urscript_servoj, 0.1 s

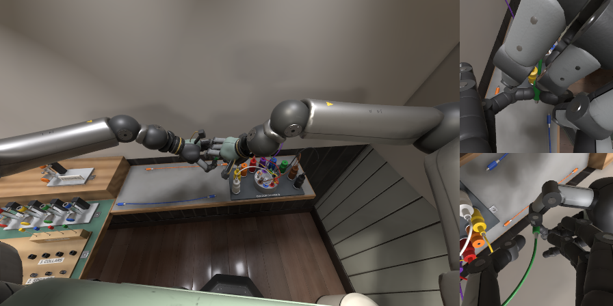R joints 97 28 -91 121 -56 -22 99, 514 72 1092, 42 51 -75, 5 81 59, 30, tips 0 -25 145, 23 42 147, 0 23 147, -23 41 147. L joints 86 62 -94 117 -35 12 159, 527 92 1055, 21 -75 -63, -97 -22 -6, 4, tips 0 12 128, 23 -89 140, 0 -9 130, -23 -89 140. Torso joints 785. Base. Camera 135 8 1513, 69 6 -72, 8 -100 0
servoj([1.6863, 0.4922, -1.5939, 2.1103, -0.9853, -0.3758, 1.7343]) # right
rq_move(195) # right
set_thumb([0.000, -0.025, 0.145]) # right
set_index([0.023, 0.042, 0.147]) # right
set_middle([0.000, 0.023, 0.147]) # right
set_ring([-0.023, 0.041, 0.147]) # right
servoj([1.5049, 1.0830, -1.6440, 2.0413, -0.6182, 0.2071, 2.7753]) # left
rq_move(247) # left
set_thumb([0.000, 0.012, 0.128]) # left
set_index([0.023, -0.089, 0.140]) # left
set_middle([0.000, -0.009, 0.130]) # left
set_ring([-0.023, -0.089, 0.140]) # left
set_torso([0.785])
set_base([0.000, 0.000, 0.0000])

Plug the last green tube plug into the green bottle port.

servoj([1.6690, 0.4773, -1.5984, 2.0642, -0.9694, -0.3546, 1.6978]) # right
set_thumb([0.000, -0.024, 0.145]) # right
set_index([0.023, 0.041, 0.147]) # right
rq_move(255) # left
set_thumb([0.000, -0.003, 0.117]) # left
set_middle([0.000, 0.018, 0.109]) # left
set_base([0.000, 0.000, -0.0004])
